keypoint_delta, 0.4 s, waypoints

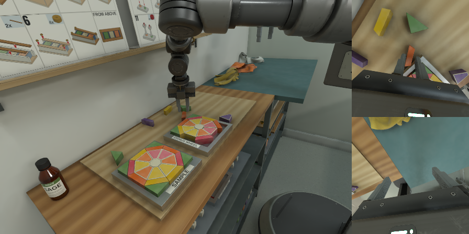R 484 146 1113, 0 100 0, 77 0 63, 110. L 0 356 734, 1 99 17, 99 0 -11, 25. Base. Camera 420, -5 47 88, 100 10 0

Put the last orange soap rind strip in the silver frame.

R500500500 L500520501500499499500499500 B500500500
